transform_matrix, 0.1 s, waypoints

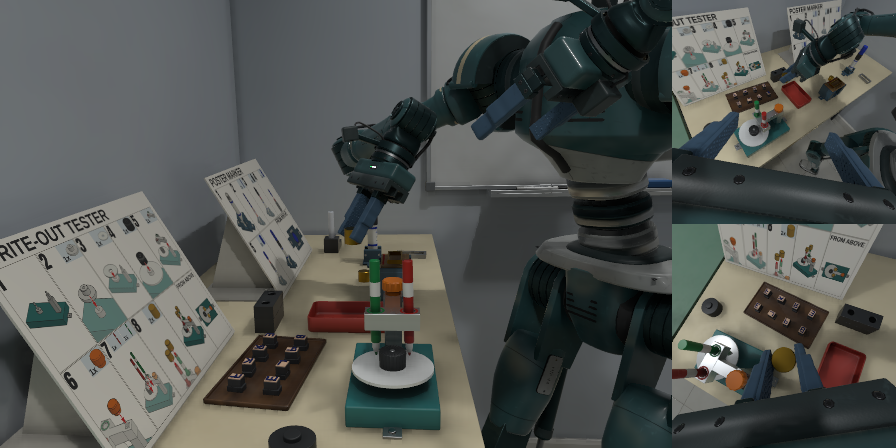R 406 -136 203, 57 3 -82, 8 -100 2, 27. L 322 133 370, 24 -76 -61, -97 -25 -6, 110. Base. Camera 804 661 402, -41 -89 -20, -90 43 -3
right matrix: 0.815 0.075 0.574 0.406 0.073 -0.997 0.027 -0.136 0.574 0.020 -0.818 0.203; gripper: 0.027
left matrix: 0.107 -0.966 0.235 0.322 -0.601 -0.252 -0.759 0.133 0.792 -0.060 -0.607 0.370; gripper: 0.110
base: 0.000 0.000 0.000

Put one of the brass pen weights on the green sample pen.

right matrix: 0.779 0.307 0.547 0.385 0.261 -0.952 0.162 -0.072 0.570 0.017 -0.821 0.216; gripper: 0.000
